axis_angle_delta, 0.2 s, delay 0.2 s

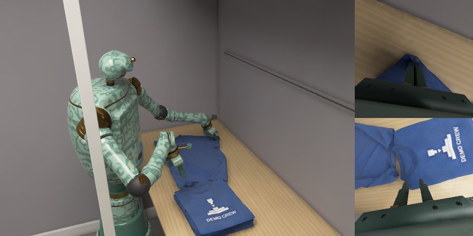R 374 -50 182, 29 17 -94, 50 -87 0, 28. L 470 639 20, 40 34 -85, 62 -78 -3, 4. Base. Camera 653 -1358 1072, -20 89 -41, 98 20 -4

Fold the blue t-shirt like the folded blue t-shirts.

right position: 0.0 0.0 0.0
left position: -1.5 -0.7 3.7; rotation: 0.28 0.96 -0.01 0.1; gripper: 0.6
base: 0.0 0.0 0.0
